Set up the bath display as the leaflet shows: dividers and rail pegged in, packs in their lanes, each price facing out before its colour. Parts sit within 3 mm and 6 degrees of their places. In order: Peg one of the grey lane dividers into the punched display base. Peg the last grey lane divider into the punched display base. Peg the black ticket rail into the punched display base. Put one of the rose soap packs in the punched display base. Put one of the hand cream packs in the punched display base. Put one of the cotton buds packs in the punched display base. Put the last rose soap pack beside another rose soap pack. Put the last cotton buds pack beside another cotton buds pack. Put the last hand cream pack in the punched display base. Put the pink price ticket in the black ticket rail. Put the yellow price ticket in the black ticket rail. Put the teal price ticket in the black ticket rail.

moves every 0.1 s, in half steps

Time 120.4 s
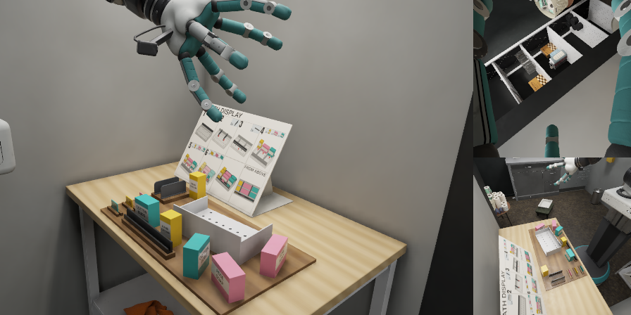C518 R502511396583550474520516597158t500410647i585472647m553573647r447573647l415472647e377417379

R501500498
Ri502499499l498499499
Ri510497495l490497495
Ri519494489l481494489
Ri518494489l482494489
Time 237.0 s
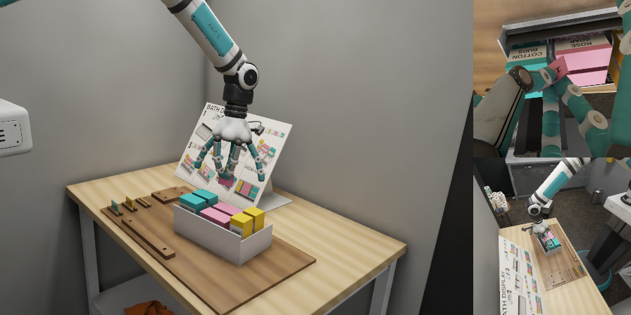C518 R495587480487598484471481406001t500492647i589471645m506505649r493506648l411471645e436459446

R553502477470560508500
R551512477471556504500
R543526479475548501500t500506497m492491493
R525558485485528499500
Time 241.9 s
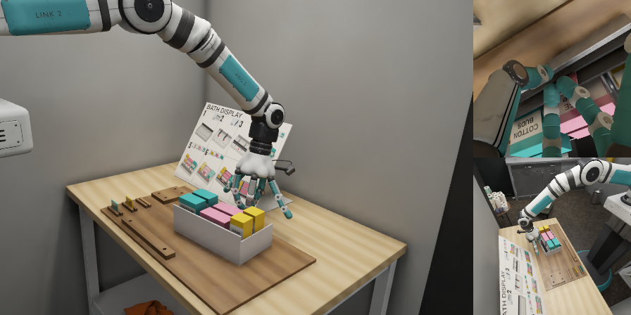C518 R508610479483597481436475427008t500488647i609465633m508510647r493509646l389464631e449489448

R489498486
R491494491
R495488496
R500482500
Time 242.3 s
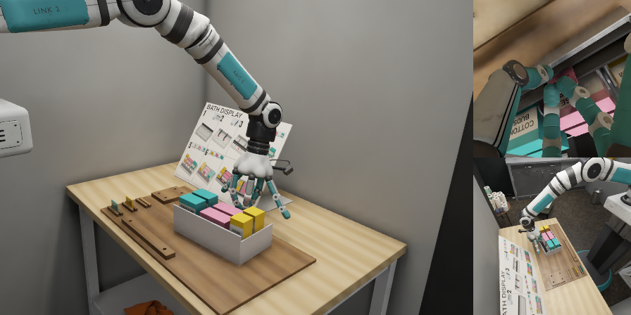C518 R507609478484597481436475427008t500488647i609465633m508510647r493509646l389464631e448486448

R500472500
R498466499
R497470496
hold
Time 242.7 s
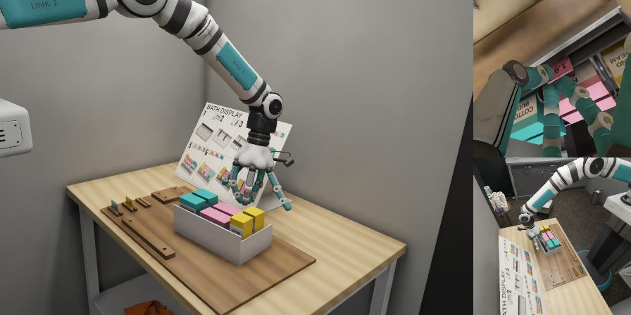C518 R507603478484597481436475427008t500488647i609465633m508510647r493509646l389464631e447482447

hold
hold
hold
R498464499t500498500m500501499r499502500
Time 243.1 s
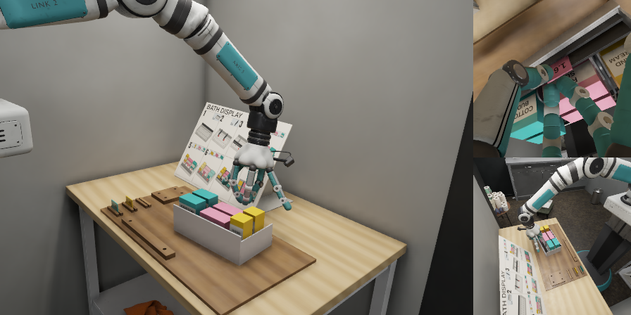C518 R507603478483597481436475427008t500488647i609465633m508510647r493509646l389464631e447482447

R494434499502496501500m501501499
R472442507510474498500t500498500
R447474513517450497500
R435490516521440492500
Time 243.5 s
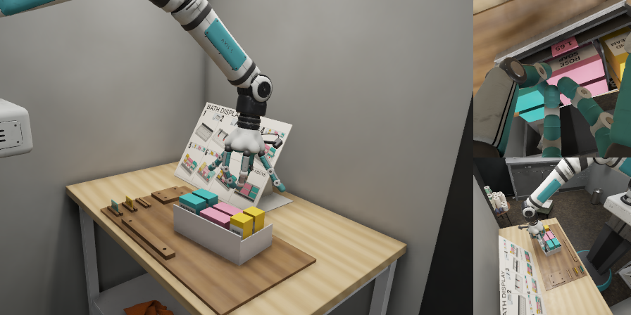C518 R500594480489599486456483412012t500486647i609465633m508511646r492511646l388464630e442468446

R436496514522438491500
R436496514521438488500
R438498515519438487500
R439498513518438486500
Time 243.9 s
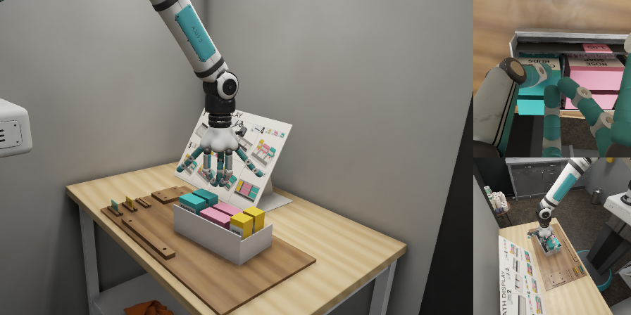C518 R487593484502600500500500400012t500486647i609465633m509511646r492511646l388464630e433454445

R436500514514438485500
R436500514510438483500
R435502516508438484500
R435502516505436485500
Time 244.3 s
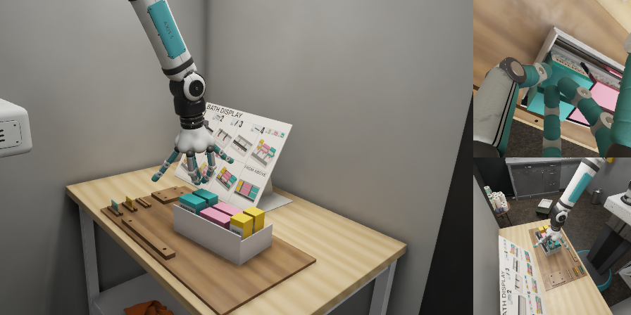C518 R474594488512599510546503411012t500486647i609465633m509511646r492511646l388464630e425447445

R435504516501436485500
R437504517497436488500
R435506516494436488500
R435506516493436492500
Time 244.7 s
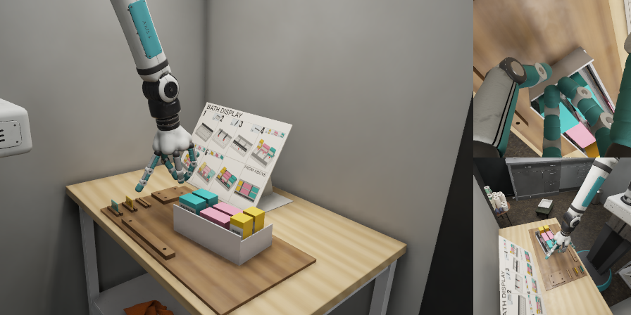C518 R460595492516598514582495443012t500486647i609465633m509511646r492511646l388464630e418444448

R434506517490436493500
R436508518486436496500
R437510517486436498500
R437512517484436501500
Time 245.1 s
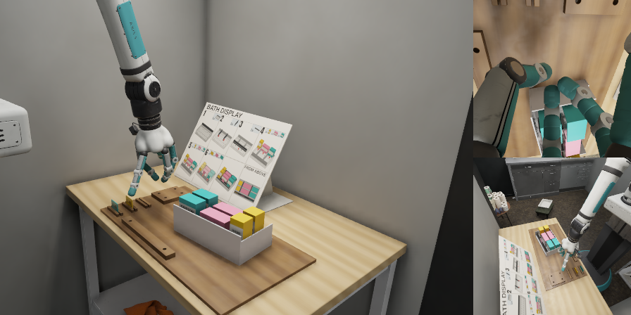C518 R446597496512599511599489489012t500486647i609465633m509511646r492511646l388464630e413443453

R437512517485436504500
R437514517486436507500
R439518517485436508500
R439524517487436509500
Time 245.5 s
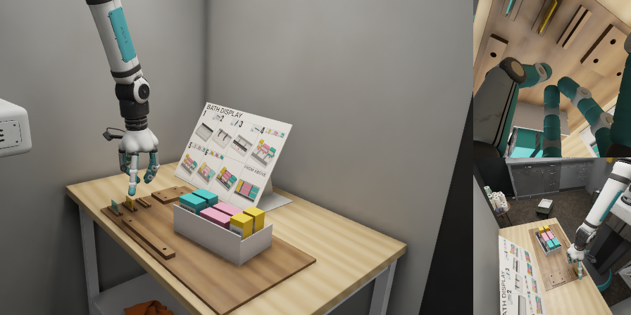C518 R432601500504600504593495537012t500486647i609465633m509511646r492511646l388464630e408446459

R439532516489438508500
R452540513493450506500
R468542507496466503500
R483528503499482502500
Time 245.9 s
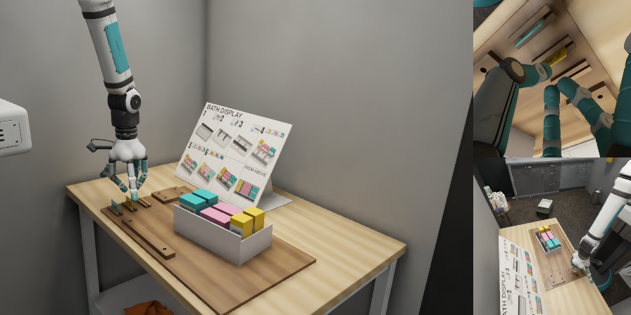C518 R423610503500600499576500565012t500486647i609465633m509511646r492511646l388464630e406453467

hold
hold
hold
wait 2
R502498496
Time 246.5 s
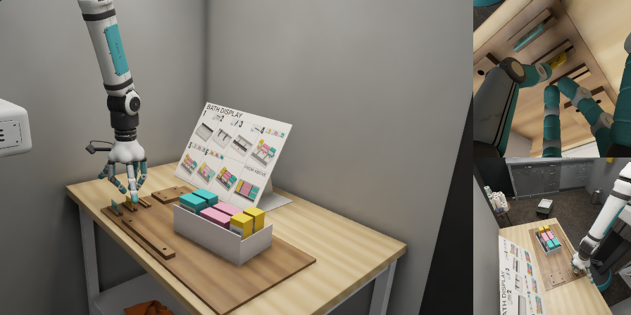C518 R423610503500600499575500566012t500486647i609465633m509511646r492511646l388464630e406454468

hold
hold
hold
R501512498
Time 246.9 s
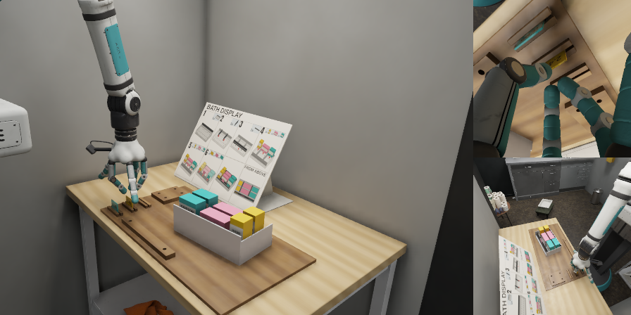C518 R423611503500600500575500566012t500486647i609465633m509511646r492511646l388464630e406454468

R501524498
R501528498502500501500
R501524498
R499520497
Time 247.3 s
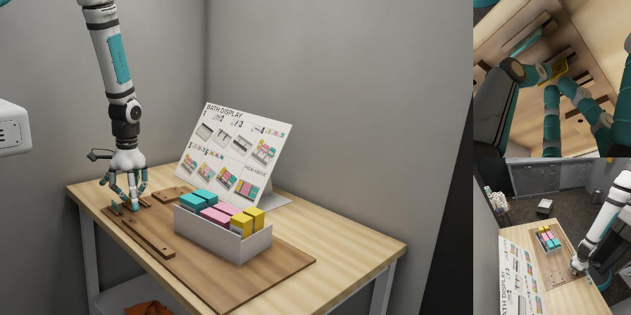C518 R423617503499600500575500566012t500486647i609465633m509511646r492511646l388464630e407458470

R499514497
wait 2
R501498498
hold
Rt500502500m499500500r501499500l499499499
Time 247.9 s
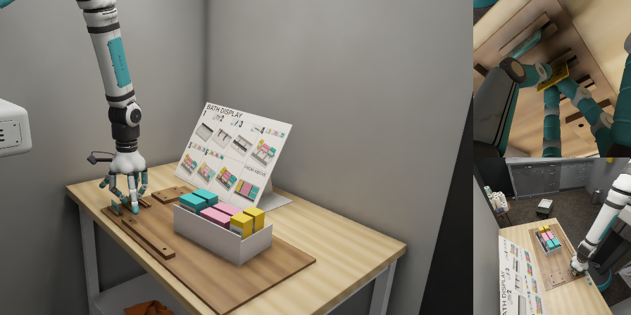C518 R423618503500600500575500566012t500486647i609465633m509511646r492511646l388464630e408460471

Rt500505500m497497500r503496500
hold
Rt500505500m497496500r503496500l499500499
Rt500505500m497496500r504495501
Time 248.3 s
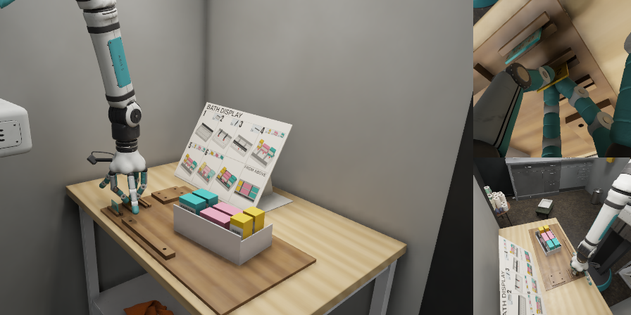C518 R423618503500600500575500566004t500491647i609465633m507509647r493508647l388463630e408460471

Rt500505500m496496501r505495502
Rt500501499m496496501
Rt500504496i503499497m496496496r504495494l499500499
Rt500507494i499500500m495494493r506493491l503501502
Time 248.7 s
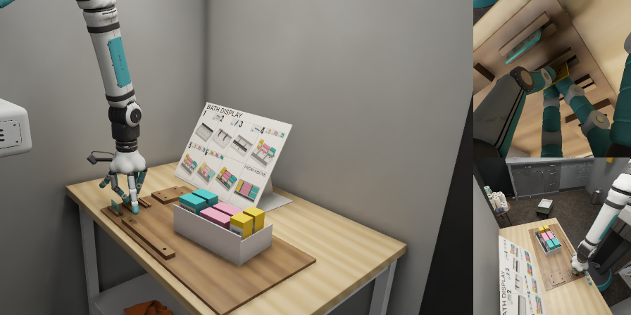C518 R423618503500600500575500566002t500492647i609465633m507507649r494506651l389464631e408460471

Rt500508496i496501503l506502505
R501496498t500506497i495501504r505495494l507502506
R502490496i496501503r505495496l505501503
R500482496l503501502
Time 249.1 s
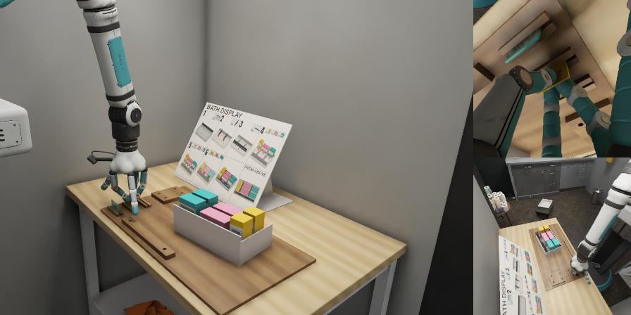C518 R423618503500600500575500566001t500494646i601467639m506508647r494507648l398467639e408459471

R499476497
R501472498i500501500r505494496l505502503
R512460499500506500500
R526448497500516500500
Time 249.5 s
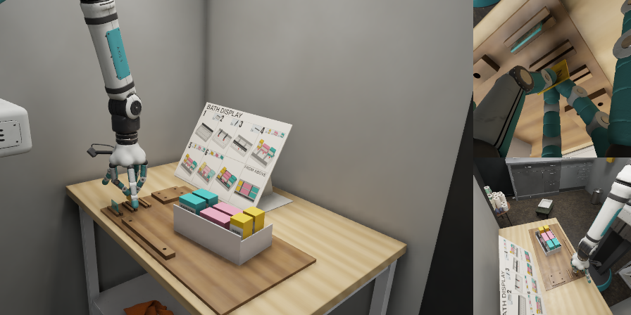C518 R424611503500600500576500565001t500494646i598469642m506508647r494508648l403468641e407455468

R555442497502532496500i502499498m495494496l504501502
R578446495504546495500l504501502
R593454495508556493500
R598462494511560492500r504495496l504501502
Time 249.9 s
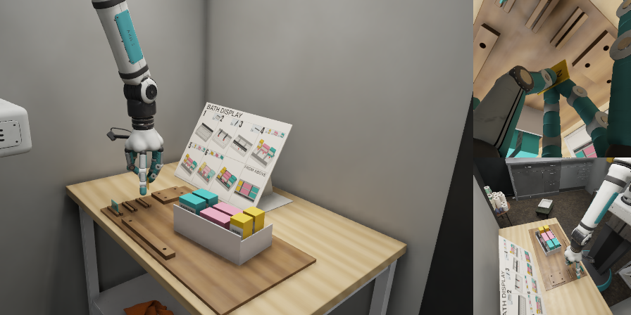C518 R439600503503600503592496538001t500494646i595469643m506508647r494508648l407470643e411448460

R597470491513564491500
R595474486515564492500
R593478482514564493500m494493495r504495497l502501501
R591482481512564497500
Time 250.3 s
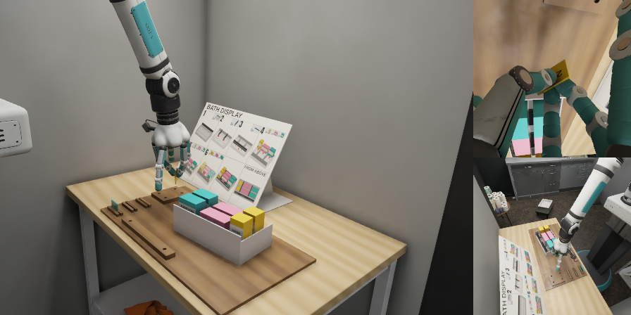C518 R460595501512599510599489490001t500494646i595469643m506508647r494508648l410470645e417447453

R587486479513564500500
R584486476513564502500t500505497r506493495
R582488472509566504500
R578490471507566508500
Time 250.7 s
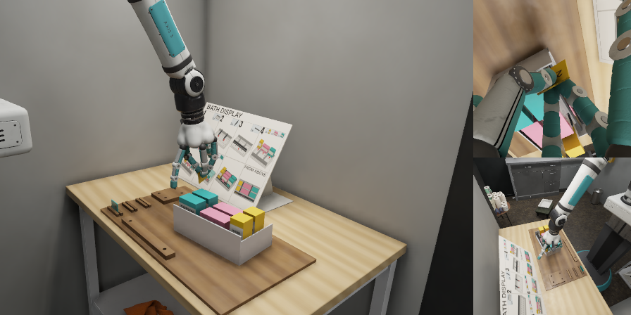C518 R478592497515598511583494444001t500494646i595469643m506508647r494508648l410471645e424448449

R575492469505564509500
R571494467501564512500
R568494464498564514500
R565496462493564514500
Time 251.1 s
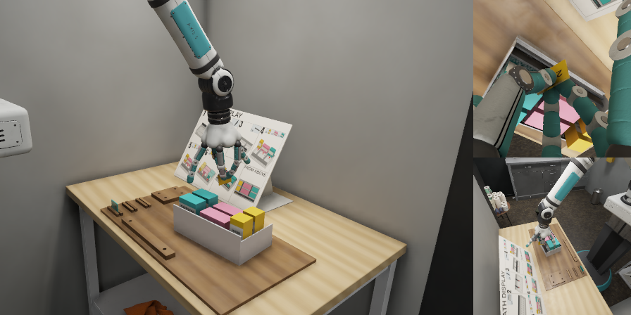C518 R494591490510599506547501412001t500494646i595469643m506508647r494508648l411471645e432453445

R560498462489562515500
R555500460486562515500
R552500456484562515500
R550502455480560515500
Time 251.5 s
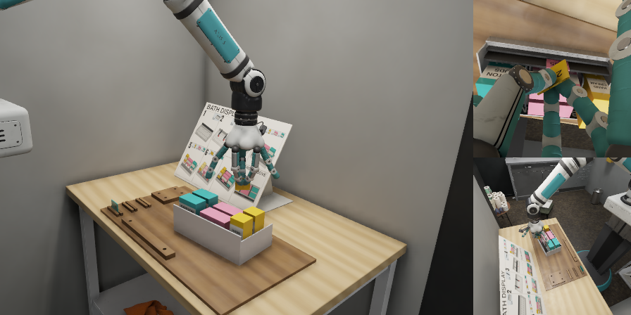C518 R506591481498600494502494400001t500494646i595469643m506508647r494507648l411471645e441463444

R546504455476560513500
R542508454474560512500
R539512450472558509500
R536518448471556506500
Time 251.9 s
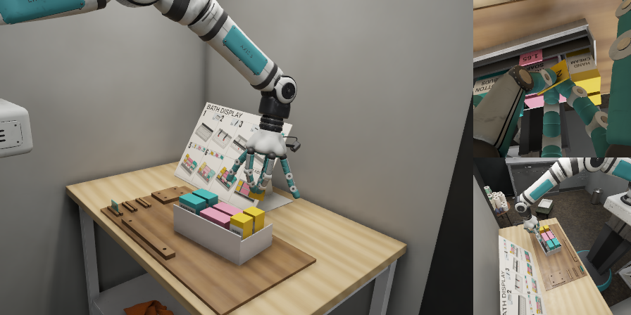C518 R516593470483596479460474412001t500494646i595469643m506508647r494507648l411471645e449479443

R529536454475548501500m495493496r507494495
R520554463482536500500
R508558479489518499500r505493495
R501548494496506498500
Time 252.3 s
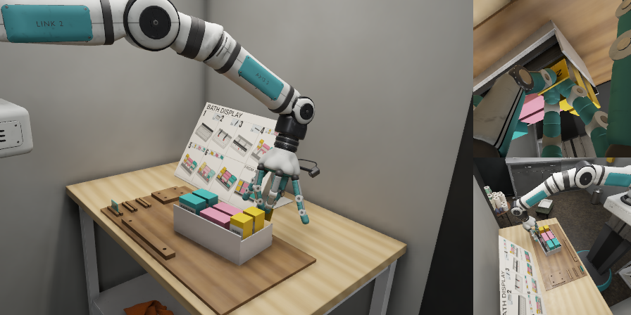C518 R520603463475592472439462430001t500493646i595469643m506507647r494508648l411471645e454498441

R498526499
R498508499
hold
Rm495494495r506494495
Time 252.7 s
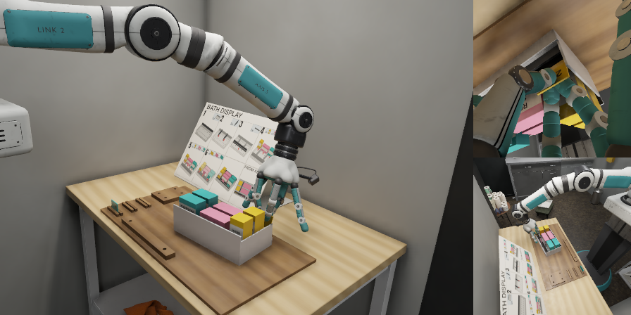C518 R520607463475593472439462431001t500493646i595469643m506507647r494507647l411471645e454501441

hold
hold
R496498500
hold
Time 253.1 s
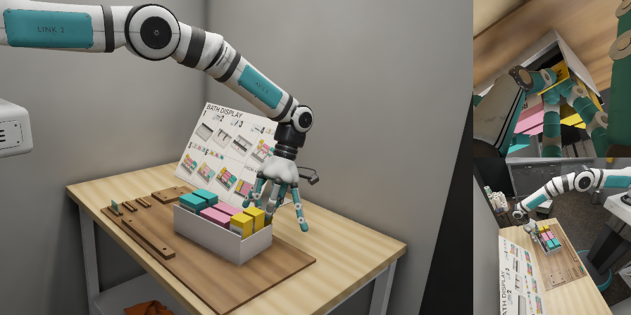C518 R520607463475593472439462430001t500493646i595469643m506507647r494507647l411471645e454501441

hold
hold
R495502497497500501500
R492508498496500503500
R494512499496502503500
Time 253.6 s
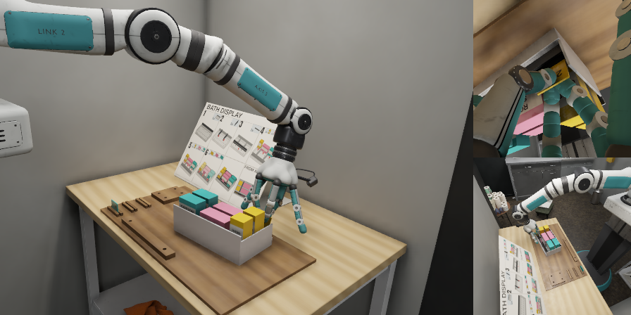C518 R519608463474592470439461431001t500493646i595469643m506507647r494507647l411471645e454502442

R496510500495502502500
R495508497t500505498r507494496
R495506497
R495506496r505494496
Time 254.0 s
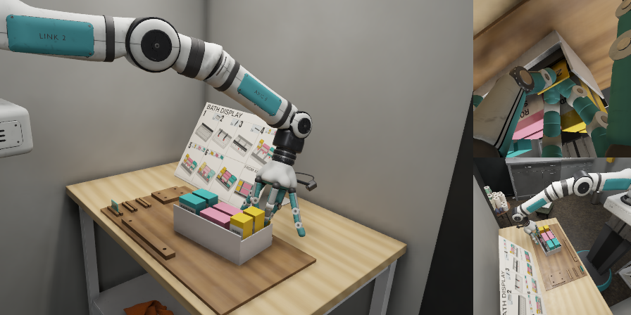C518 R519610463473591468439459433001t500493646i595469643m507507647r494507648l411471645e454506442

R496504498t500505497m495495497
R498502499
hold
hold
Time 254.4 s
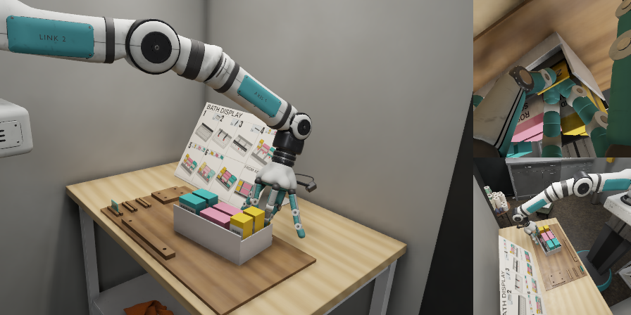C518 R519611463473591468439459433001t500493646i595469643m506507647r494507648l411471645e454507442

Rt500504498i504499498m496496497r504495497
R498498499t500501499i501499499m499499499r501498499
Rt500499500i499500500m500501500r500501500
Ri499500501
Rt500499500i497501502m501501500r500501500
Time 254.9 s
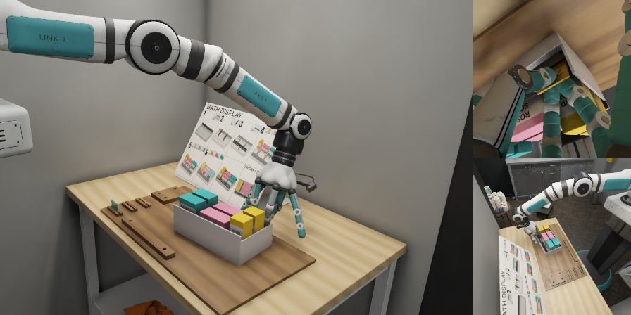C518 R519611463473591468439459433004t500492647i595469643m507508647r493508648l411471645e454507442

Rt500499500r499501500
Rt500497500i502499499m501502500r499502500l496499498
Ri505499497m500501500r498502499
hold
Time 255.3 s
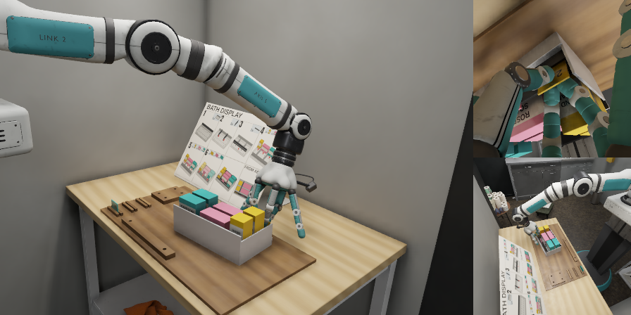C518 R519611463473591468439459433008t500489646i596469643m508510647r492510648l408470644e454507442

R500490500i504499497l496498498
R502478501503498499500i507497495m499500499r501500500l489496493
R504472502505498498500i510496492l487496492
R504472502506500496500i511496491l488496491
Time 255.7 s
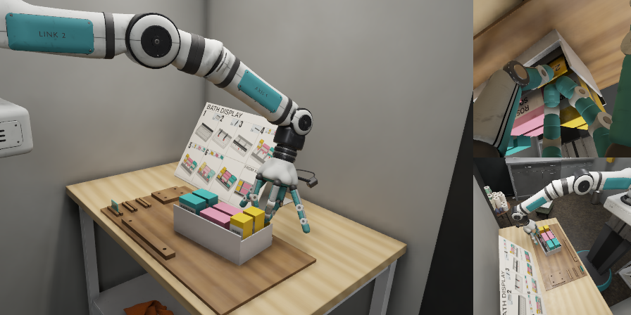C518 R520608463474592470439460431008t500489646i603466638m507510647r492510647l398467638e454504442

R507478508511500492500i507498494l490497492
R515486516515500487500i506498495r501499499l496499496
R515498516515500487500
R511510514513500491500l496499497
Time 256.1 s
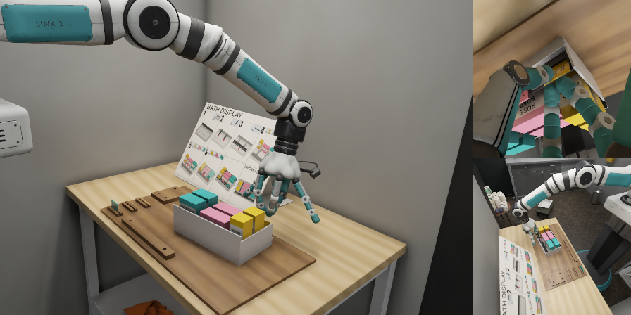C518 R523606466481596478437471428008t500489647i611464630m507510646r493510647l393465634e454496441

R506520507507500494500
R498524499504500497500i501500499
R493518492
R489506486l496499496
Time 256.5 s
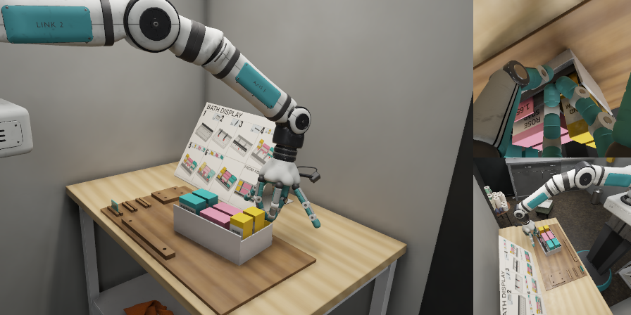C518 R523610467483597482436475427007t500489646i612463629m507510646r493510647l391465633e454497441

R488498488
R491494491
R495488496l498499498
R498478499
